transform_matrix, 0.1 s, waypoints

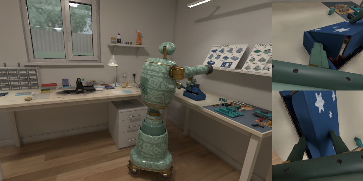R 505 30 113, 40 0 -91, 91 2 40, 58. L 526 144 78, 72 -58 -39, -63 -78 0, 0. Base. Camera -712 -1257 501, 36 90 -26, 93 -36 4
right matrix: -0.016 0.915 0.404 0.505 1.000 0.017 0.002 0.030 -0.005 0.404 -0.915 0.113; gripper: 0.058
left matrix: 0.302 -0.627 0.718 0.526 -0.245 -0.779 -0.577 0.144 0.921 -0.001 -0.389 0.078; gripper: 0.000
base: 0.000 0.000 0.000

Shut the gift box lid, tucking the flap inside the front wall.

right matrix: -0.024 0.917 0.399 0.505 1.000 0.023 0.006 0.029 -0.004 0.399 -0.917 0.103; gripper: 0.053
left matrix: 0.317 -0.620 0.718 0.527 -0.250 -0.785 -0.567 0.143 0.915 0.000 -0.403 0.070; gripper: 0.002
